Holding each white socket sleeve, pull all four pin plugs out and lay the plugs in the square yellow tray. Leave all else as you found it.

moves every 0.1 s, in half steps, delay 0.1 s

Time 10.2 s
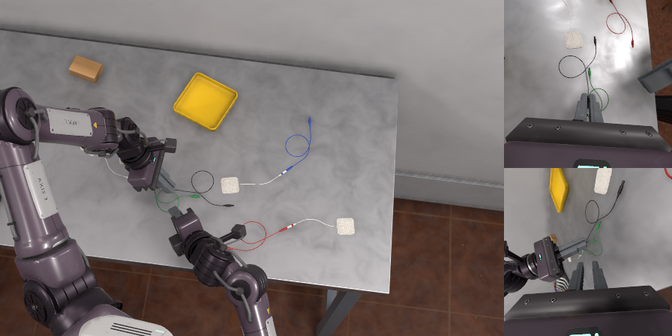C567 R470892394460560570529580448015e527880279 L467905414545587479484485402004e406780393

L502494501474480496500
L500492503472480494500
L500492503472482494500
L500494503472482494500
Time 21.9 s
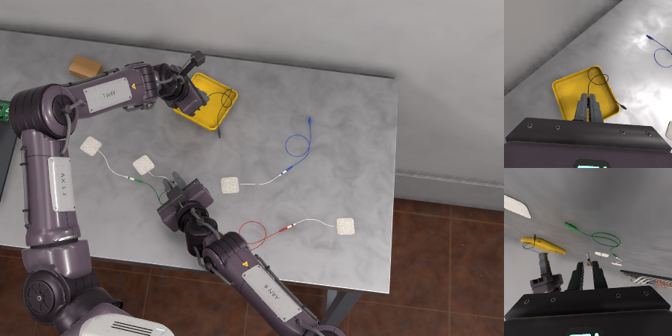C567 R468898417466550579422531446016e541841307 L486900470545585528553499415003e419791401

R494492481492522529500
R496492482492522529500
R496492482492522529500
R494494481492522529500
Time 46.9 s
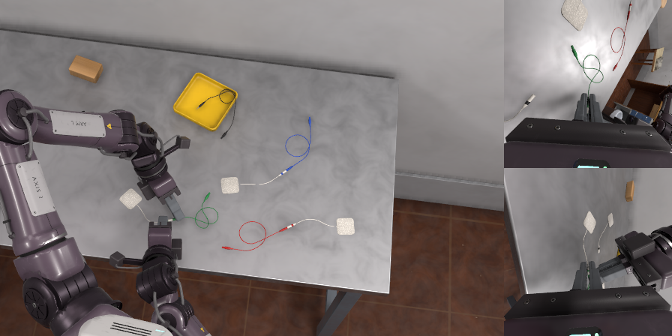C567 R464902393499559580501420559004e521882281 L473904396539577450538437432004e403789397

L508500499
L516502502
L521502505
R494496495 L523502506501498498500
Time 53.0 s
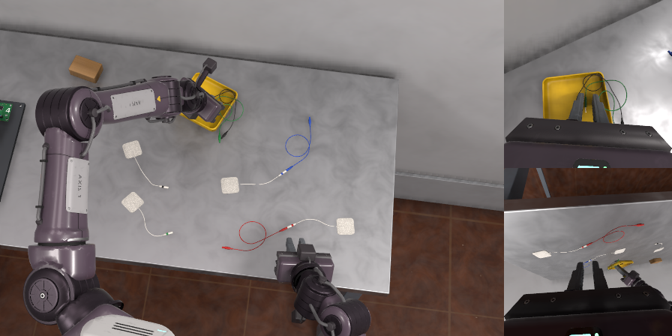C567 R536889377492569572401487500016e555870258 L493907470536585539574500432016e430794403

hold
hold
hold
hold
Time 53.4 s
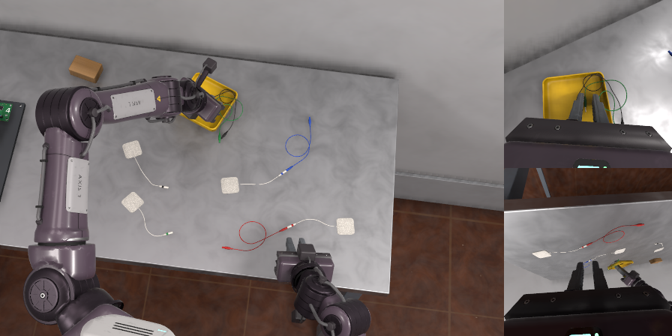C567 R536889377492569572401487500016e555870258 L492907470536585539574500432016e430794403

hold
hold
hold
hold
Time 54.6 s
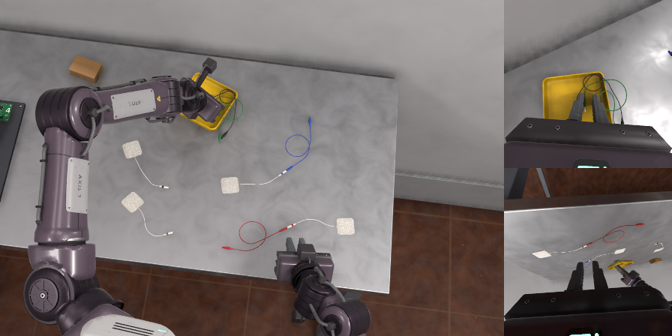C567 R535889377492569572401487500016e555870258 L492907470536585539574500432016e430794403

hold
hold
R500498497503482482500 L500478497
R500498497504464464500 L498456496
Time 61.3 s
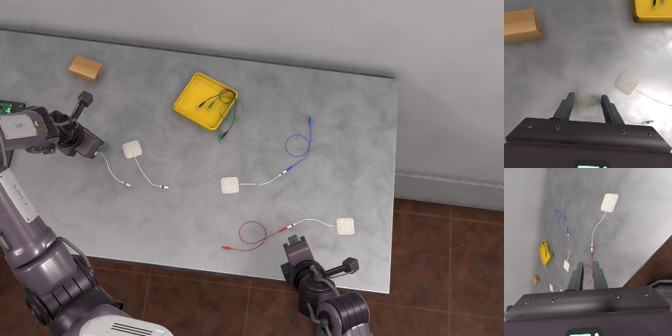C567 R536889376491572569539566436016e570849258 L423906445525591533579500439050e392778384

R506498472470496500500 L565464465505508496500e515474489
R508500471468496499500e503460547 L585472458506510495500e510482493
R508500471469494502500e504450545 L595476455506512492500
R506500472469494502500e503446544 L597480452506512492500
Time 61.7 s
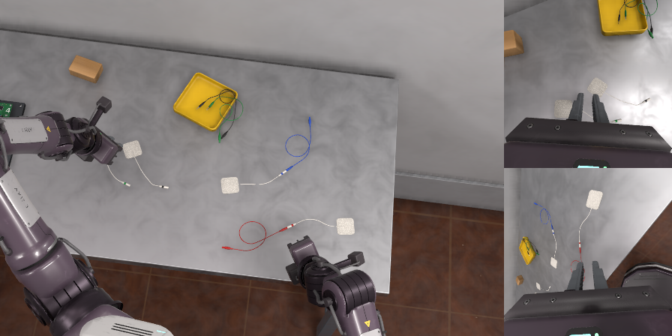C567 R537889371488585551541551424016e571842266 L438899438531589534575499434016e394772381

R506502472470496500500e501444543 L598482450505512494500
R506502472473496500500e500448534 L598486450505512494500
R506500477477498501500e497458528 L599490448506512492500
R504498488e497474518 L599492448506512492500
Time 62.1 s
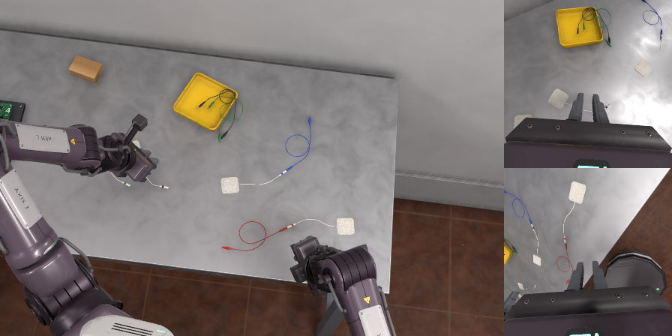C567 R539890365486594531543534416016e572831274 L459896427539586535569498428016e396772382

L600494451506514492500
L600496451506514492500e515544541
R500498497500498500500 L599496448506512492500e527546544
L598498450506512492500e544542545
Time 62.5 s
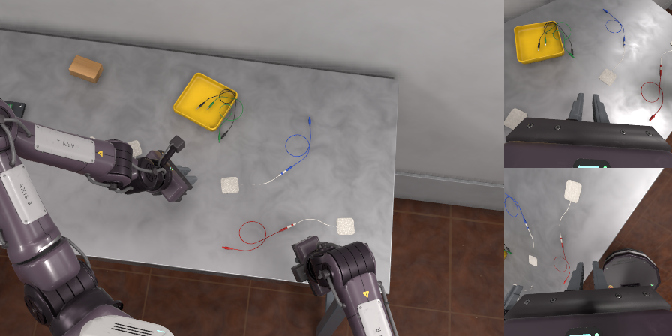C567 R539890365486595528543532415016e572827276 L481896416547582534561498421016e398780389

R500500497500500500500 L598498450506512492500e567530541
L600500451507512493500e592516537
L601504450506512492500e606510530
L599508448506512492500
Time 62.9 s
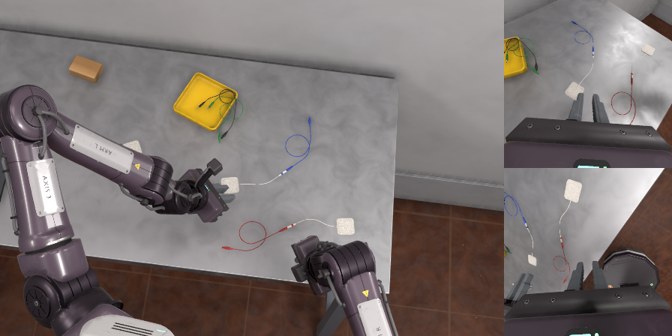C567 R539890365486595528543531415016e572827276 L500896407553578534555499417016e412786398

L596512449506514492500
L595514451506514492500e589536513
L587512455505512494500e575542510
L565508465504508495500
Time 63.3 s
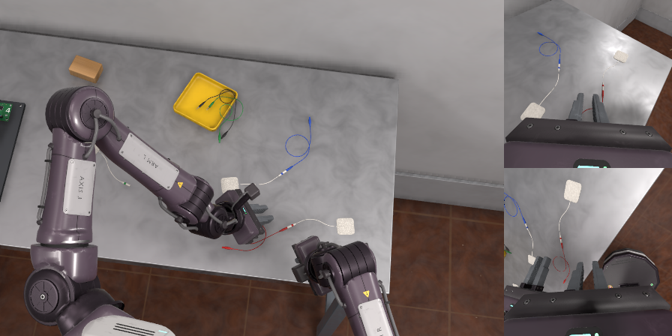C567 R539890364486595528543531415016e572827276 L524900395561573531546500411016e434790401

L543504475501506496500e540518499
L521502485e516516502
L505500496501502498500e503510502
hold
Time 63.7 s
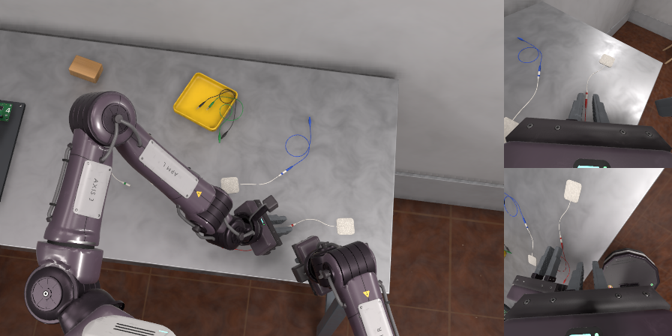C567 R539890364486595528543531415016e572827276 L532901390563571530543499410016e443795401

L498498499
hold
R500498497 L498496499
Re499506504 Le498504499
Re499510504 Le496510499
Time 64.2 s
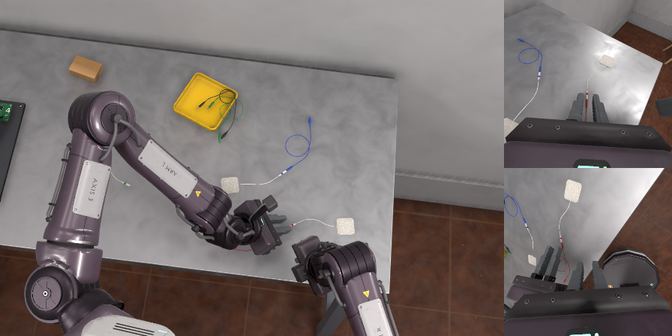C567 R539890364486595528543531415016e572827276 L532901391564571530543500409016e443795402

Re499512504 Le492512497
R500496497e499514504 Le491514496
R500496497e498518506 Le488516496
Re500516507 Le488518496
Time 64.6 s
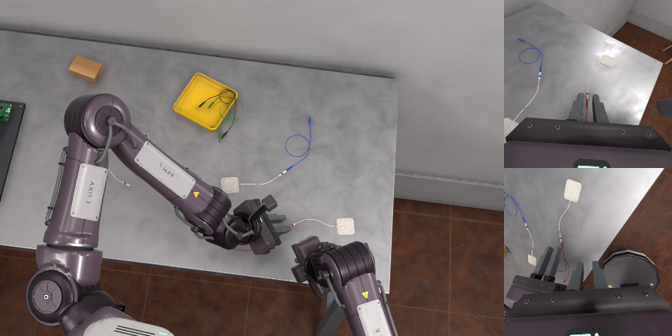C567 R539890364485595528543531415016e572830276 L532901391564571530543500410016e440797401

Re500518507 Le489518495
Re498516506 L500498497e487518493
Re499508504 Le487520493
Re499504504 Le487522493
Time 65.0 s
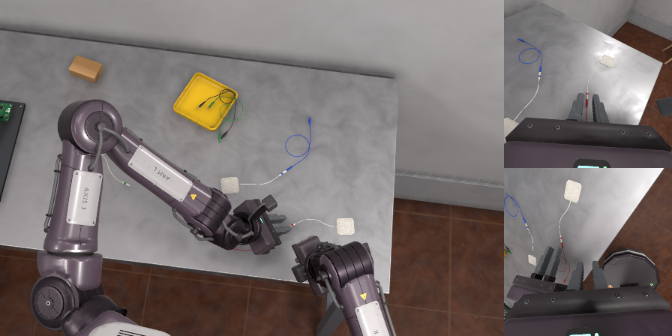C567 R539890364486595528543531415016e572834277 L532901391564571530542500409016e437801400

Re498504503 Le487522493
R500500497e498504503 Le489522492
Re496506502 Le489522492
Re496506502 Le490520493
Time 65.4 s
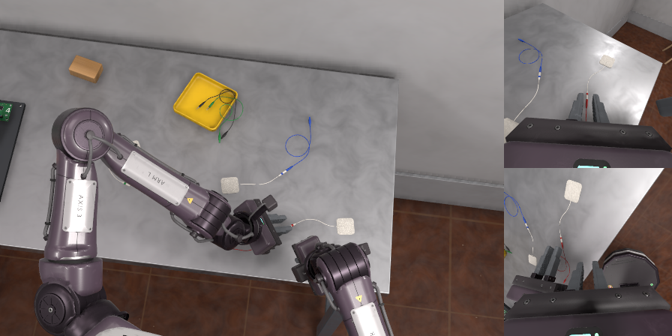C567 R539890364486595528543531415016e572834277 L532901391564571530542500409016e433805399

Re496504502 L498500499e495516496
R500500497e498502503 Le500512497
hold
hold
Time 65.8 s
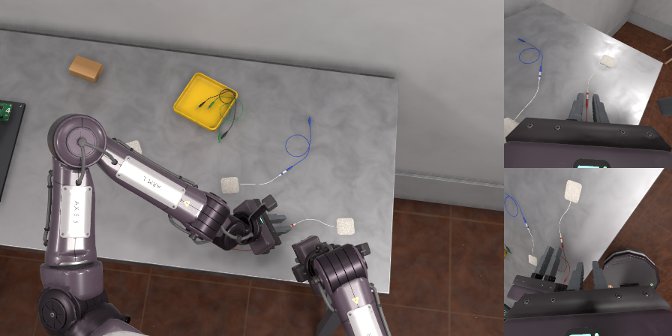C567 R539890364486595528543531415016e572835277 L532901391564571530543500410016e430809397

hold
L500500497
hold
hold
L501512498500500503500
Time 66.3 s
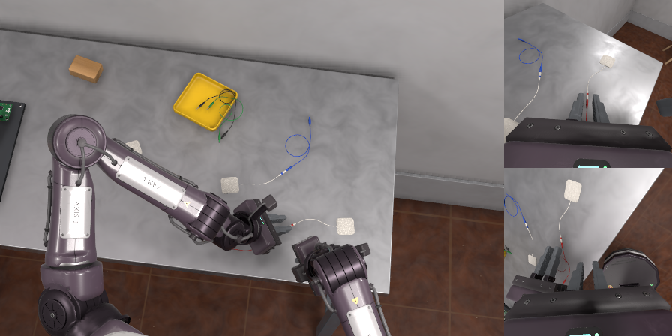C567 R539890364486595528543531415016e572835277 L532901391564571530543500409016e430809397

L503522500499500504500
L503524500
L501522498
L500520500
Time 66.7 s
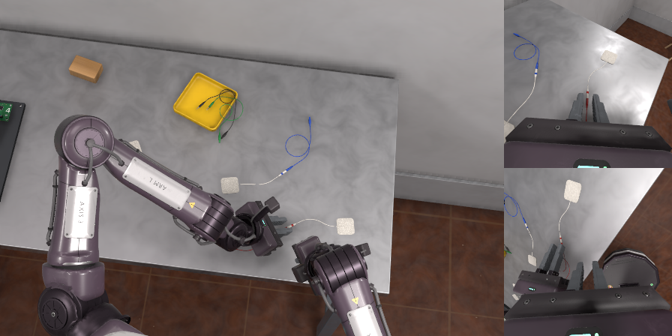C567 R539890364486595528543531415016e572835277 L533905391562572529542500409016e433810398

L498516499
L500510497
hold
L500502497
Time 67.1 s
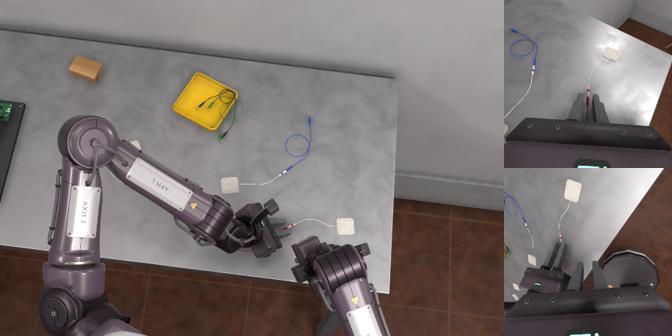C567 R539890364486595528543531415016e572835277 L533908391563572530543500410016e435811398

L500502497499500502484
hold
hold
hold
hold
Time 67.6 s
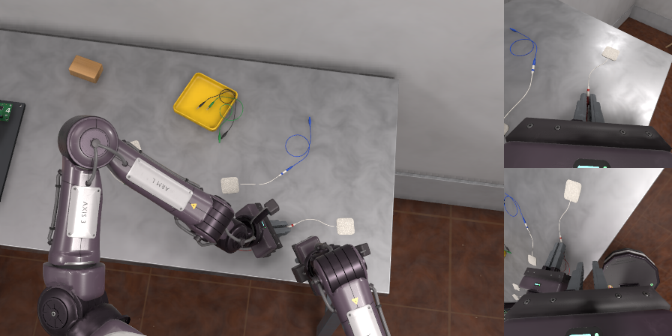C567 R539890364486595528543531415016e572835277 L533908391562573529543500410004e435811398

hold
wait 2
R499490512504500501500e496486502 L500486500502502497500
R500480527508500503500e493472503 L500474503503504492500
R499474546513500507500e491468506 L501472506503506485500
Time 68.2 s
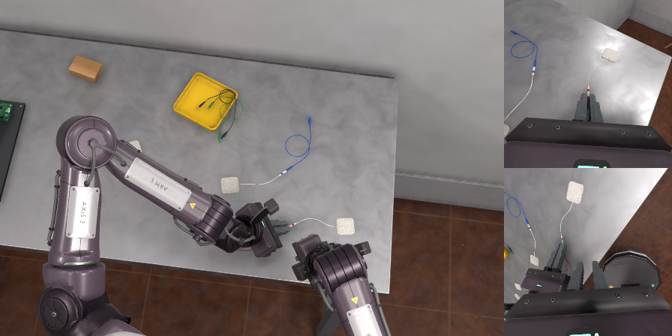C567 R539890365485595529543532416016e571834277 L533907391563572529542500409004e434811398

R499478563517500507500e489472512 L500480507504508481500
R502504576520502510500e491492516 L499490504504506488500
R504530580522502511500e495524521
R503548567520500510500 L501498498501500498500
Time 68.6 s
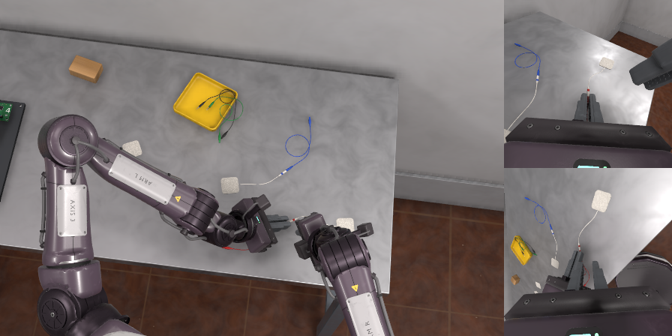C567 R539888381480589541540546421016e569829279 L533903393571564528538498407004e426814400

R504552550515500506500 L501498498
R499544532512500504500
R499530519509502501500
R500514507
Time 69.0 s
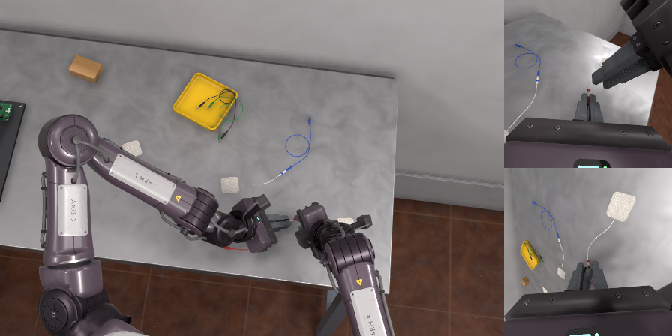C567 R540898392476583550538556426016e569837283 L533903393572564528538498407004e425814400

hold
hold
R497508500
R495518506
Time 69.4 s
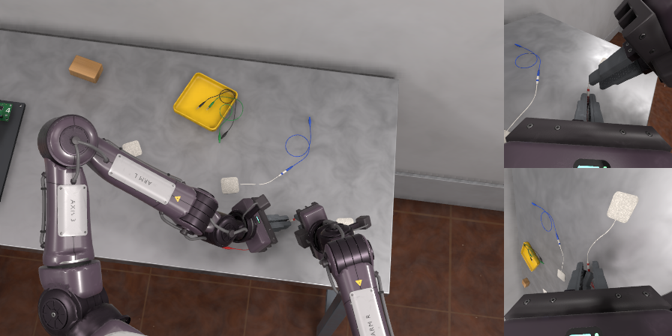C567 R540899393476583551537556426016e569839283 L533903393572564528538498407004e425814400

R493520510500498503500
R494516508
R495516506500500500500
R496512505
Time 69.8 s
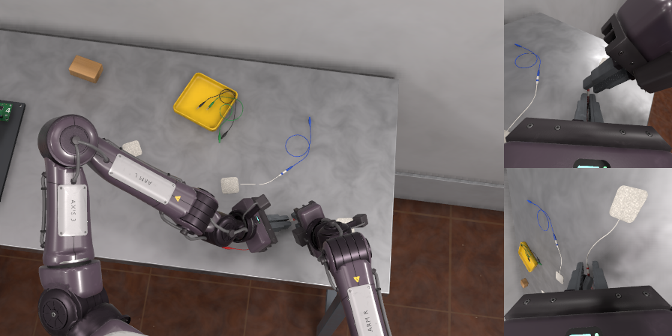C567 R539903395474582551537557427016e568841285 L533903393572564528538498407004e425814400

R496506502
hold
hold
R500498497500500500484
hold
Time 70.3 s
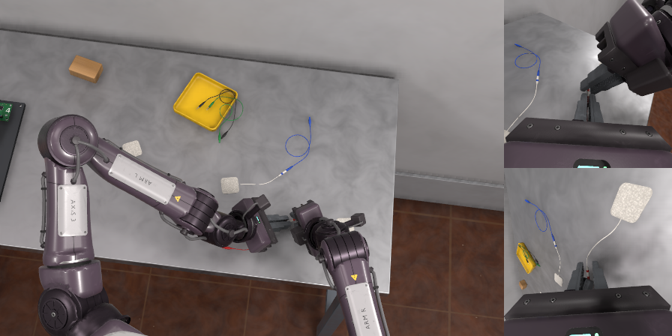C567 R538905396475582551537557426016e567842286 L533903393572564528538498407004e425814400

hold
hold
hold
hold
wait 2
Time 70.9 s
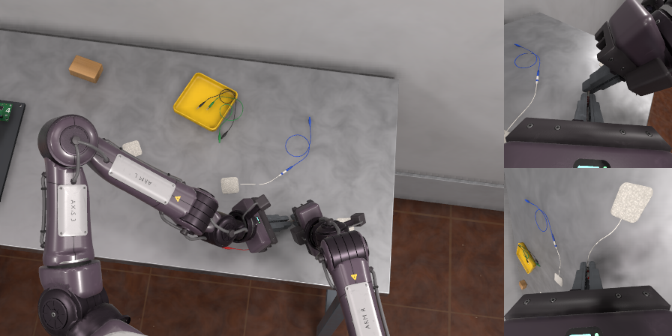C567 R538905396475582551537557426004e567842287 L533903393572564528538498407003e425814400

L492498494
L484500491
L479502488
L477502488
L477502488
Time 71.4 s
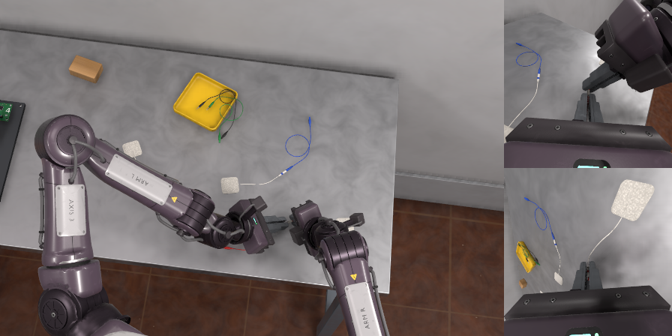C567 R538905396474583550537556426004e567842287 L531904392572563528538498407003e423815400

L483500490
L490498493
hold
L500500497
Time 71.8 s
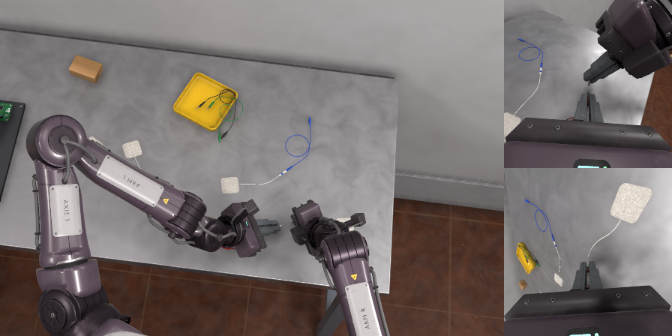C567 R538905396475583551537556426004e567842287 L527904390572564528538498407003e420816400

hold
R500498497501500498500 L498496499
R501498498501494491500 L492482501
R504498498500486483500 L484466508
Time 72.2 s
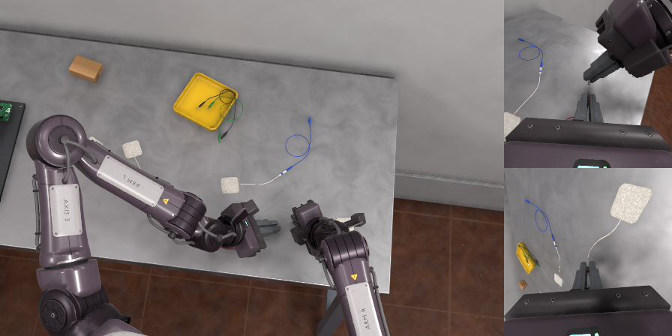C567 R538905396475583551537556426004e567842286 L527904391572564528538498407003e420816400

R503498500499480474500 L475454534499498502500
R503500500498480472500 L467448560499496504500e426514486
R504500501498480472500 L465444576499494504500
R504500501498478472500 L464442580500494503500
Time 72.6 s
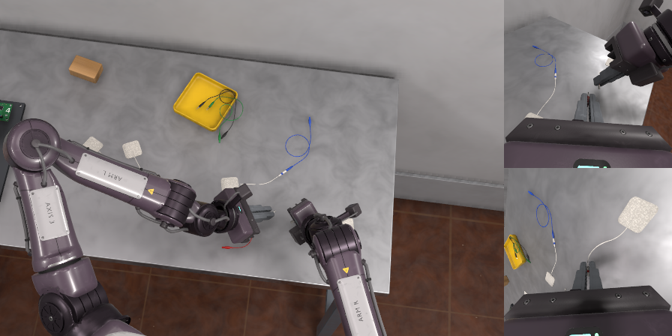C567 R539905396482586548553550431004e564837290 L523896396571564528538498408003e407817397

R506498499500478470500 L464442580500494503500
R506498499500478470500 L463442582499494504500
R506498499498478472500 L463446582498494503500
R504500501499480474500 L460448582499494502500
